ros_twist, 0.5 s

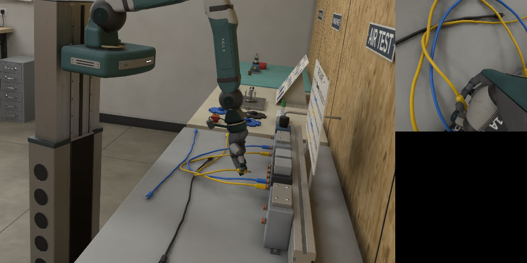R 560 42 54, 56 -47 -68, -23 70 -67, 0, tips 18 36 105, 19 58 107, 5 41 64. Base. Camera 978 -1271 582, -39 88 -28, 90 43 9

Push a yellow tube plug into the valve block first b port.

twist: {linear: {x: 0.040, y: 0.011, z: -0.010}, angular: {x: -0.01, y: 0.09, z: -0.02}}
gripper: {position: 0.000}
thumb: {thumb_x: 0.000, thumb_y: 0.000, thumb_z: 0.000}
index: {index_x: 0.000, index_y: 0.000, index_z: 0.000}
middle: {middle_x: 0.000, middle_y: 0.000, middle_z: 0.000}
cmd_vel: {linear: {x: 0.000, y: 0.000}, angular: {z: 0.000}}
